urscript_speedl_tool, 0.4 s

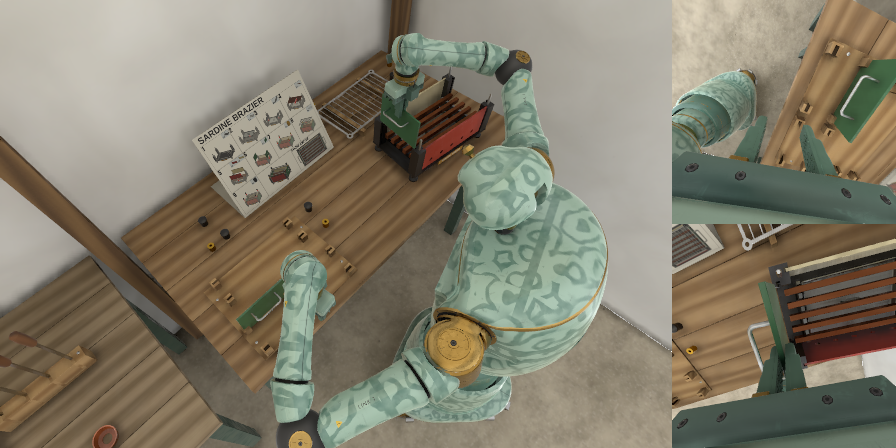R 164 861 918, -1 100 0, 79 1 61, 6. L -88 923 326, 1 100 0, -81 0 59, 44. Base. Camera 1912, -3 85 52, 100 4 0

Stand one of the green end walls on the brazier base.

speedl(in_tool([0.005, 0.019, 0.014, 0.00, 0.00, 0.00]), a=5) # right
rq_move(255) # right
speedl(in_tool([0.000, 0.000, 0.000, 0.00, 0.00, 0.00]), a=5) # left
rq_move(153) # left
set_base([0.000, 0.000, 0.000])
